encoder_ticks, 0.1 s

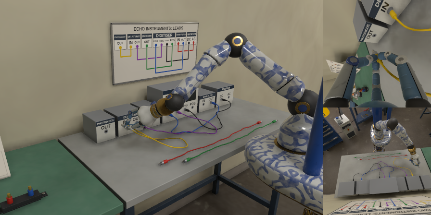R joints -18 49 35 100 48 -37 137, 595 428 974, 75 37 -55, -58 -4 -82, 5, tips 0 -8 143, 12 4 145, -11 3 145. Torso joints 568. Base. Camera -330 1025 1435, 72 -61 -33, -64 -77 2
1839,2607,2446,3183,2592,1622,3608,5,0,-8,143,12,4,145,-11,3,145,568,0,0,2048

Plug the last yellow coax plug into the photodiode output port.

1776,2680,2426,3050,2694,1577,3575,0,0,-2,140,-6,-2,135,6,-2,135,568,0,0,2048
